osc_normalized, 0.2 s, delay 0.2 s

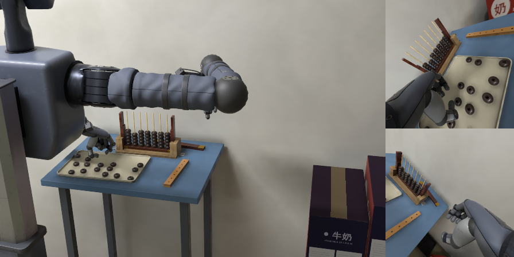R 500 -380 1078, 0 0 -100, 95 30 0, 33, tips 15 23 124, 21 71 126, 4 71 125, -12 72 122, -27 74 109. L 427 8 893, -1 0 -100, -86 51 0, 15, tips 17 -25 107, 17 -68 108, 6 -44 74, -10 -40 66, -22 -39 59. Camera -1049 -842 1707, 87 29 -39, 31 -95 -2

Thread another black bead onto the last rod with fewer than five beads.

[0.000, 0.000, 0.000, 0.000, 0.000, 0.000, 0.31, 0.000, 0.000, 0.000, 0.000, 0.000, 0.000, 0.000, 0.000, 0.000, 0.000, 0.000, 0.000, 0.000, 0.000, 0.000, 0.000, 0.000, 0.000, 0.000, 0.000, 0.000, 0.68, 0.000, 0.000, 0.000, 0.000, 0.000, 0.000, 0.000, 0.000, 0.000, 0.000, 0.000, 0.000, 0.000, 0.000, 0.000]
